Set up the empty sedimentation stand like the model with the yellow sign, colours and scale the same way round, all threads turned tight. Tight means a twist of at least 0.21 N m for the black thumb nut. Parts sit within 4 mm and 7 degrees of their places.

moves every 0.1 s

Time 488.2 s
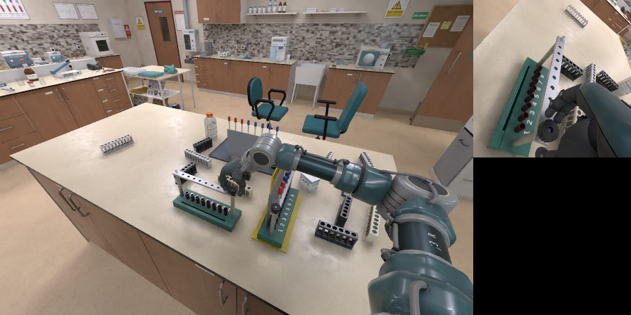C536 R496619367501600500416501554041t515518624i524575625m506575625r490540563l478540556e588574314 E471535

R497498499500469502500r500500502l500500502
R498498498500486501500r500500502
hold
Rl501500501
Rr500500501
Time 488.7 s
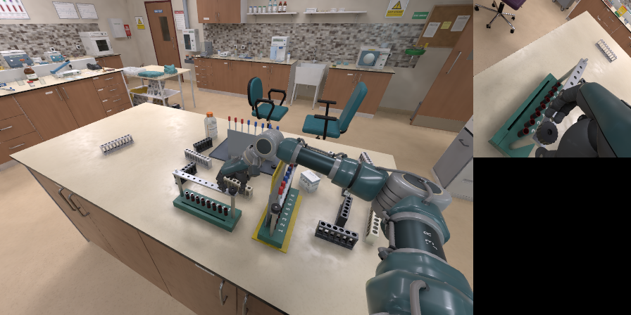C536 R496618367500600500404500528041t515518624i524575625m506575625r490540565l478540558e586575315 E471535

hold
Rt500504500i500497500m500497500l500500501
Rt500510500i500491500m500492500
R499499499500501500500t500512500i500489500m500489500
R499499499500502500500t500511500i500489500m500489500
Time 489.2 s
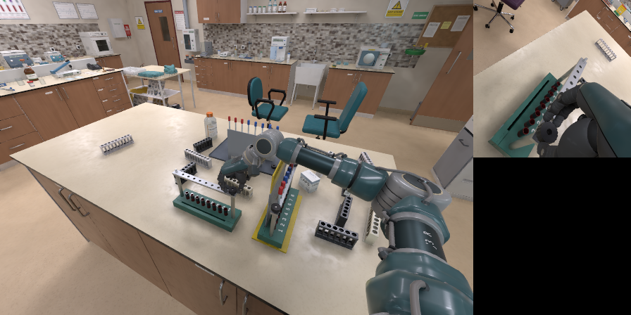C536 R496618367500600500404500529025t515526625i524565625m506566625r490540566l479539560e586575315 E471535

Rt501501499i499501500m500501500
R499500498501501500500t501505498i499502499m500503499r500500498l500500498
R499500498501501500500t501510497i499500499m500501499r500500497
R499499498500502500500t501511497i500497499m500498499l501500497
R498499498500504500500t501512497i500496499m500496499r500500497
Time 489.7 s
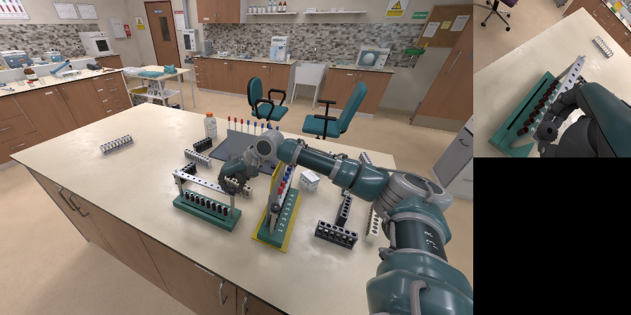C536 R496619367500600500405500532022t515528624i524566625m506565624r491540563l479540557e586574314 E471535

R498499499500511500500i500495499m500496499r500500497l501501498
R498499499500520500500i499495499l500500498
R499499499500531500500t502512497r500500497l500500498
R499499499500540500500l500500498
R499500499500546500500r499500497l500501498
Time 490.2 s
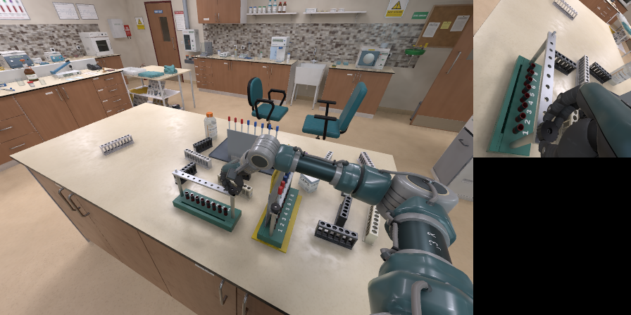C536 R496619367500600499433500575021t514528624i523565625m506564624r491540559l479540554e587574314 E471535

R499500499501549500500l500501498
R499500499501552500500r500501498l500501498
R500500499500553500500
R500500499500554500500
R500500499500553499500t504512497r499501499l500501499
